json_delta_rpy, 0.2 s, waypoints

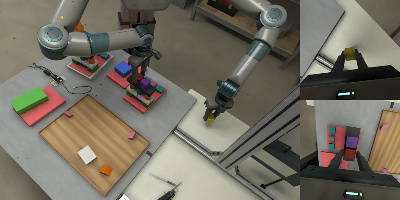R 405 -83 190, 0 -1 -100, 63 -77 0, 53. L 632 272 66, 1 0 -100, 5 100 0, 38. Base. Camera 1087 -263 1015, -53 21 -82, 21 97 11

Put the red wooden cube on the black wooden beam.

{"right": {"position": {"x": 10.8, "y": -3.7, "z": 35.8}, "rotation": {"roll": 0.3, "pitch": 0.1, "yaw": -0.2}}, "left": {"position": {"x": -0.1, "y": -0.7, "z": 0.5}, "rotation": {"roll": -0.2, "pitch": 0.2, "yaw": 0.1}, "grip": 0.00}, "base": {"forward": 0.2, "left": -0.4, "turn_left": 0.0}}
